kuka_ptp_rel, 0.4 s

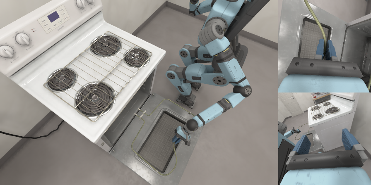R joints 43 16 -20 139 -108 73 9, 398 -55 818, 23 97 -13, 97 -23 -4, 94. L joints -61 12 63 94 45 -31 -136, -107 851 313, 21 67 -71, 95 2 30, 10. Torso joints 144. Camera 24 1168 1354, 25 -42 -87, -83 -55 3

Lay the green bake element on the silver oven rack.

R: PTP_REL {A1 -0.30, A2 0.06, A3 -0.04, A4 0.06, A5 -0.05, A6 -0.12, A7 -0.22}
L: PTP_REL {A1 3.47, A2 -1.87, A3 13.23, A4 3.21, A5 8.54, A6 -12.08, A7 -12.03}
L: GRIP(0.0)
SET_torso({t1 1.7})
